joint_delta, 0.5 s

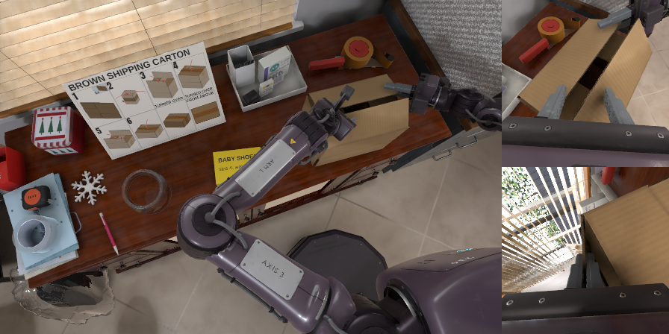R joints 51 62 -80 94 1 20 -9, 604 -154 214, 58 78 -24, -37 -1 -93, 3. L joints 99 46 -112 109 -27 0 -88, 543 21 251, 36 -62 -70, -87 -50 0, 56. Torso joints 765. Base. Camera 231 367 1065, 26 -7 -96, -24 -97 0

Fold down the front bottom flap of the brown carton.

R492497498492517518485519 L483486493475510496487499 B500500500
